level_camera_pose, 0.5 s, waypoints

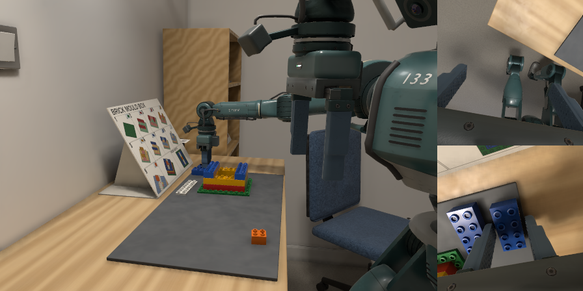R -40 339 1274, 1 100 0, 22 0 97, 40. L 117 97 417, 0 100 0, -8 0 100, 110. Base. Camera 368, 0 20 98, 100 -2 0
R490585569501600500522500597040 L529524354500600500492500600110 B500500500

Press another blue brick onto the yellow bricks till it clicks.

R490584569501600500522500597000
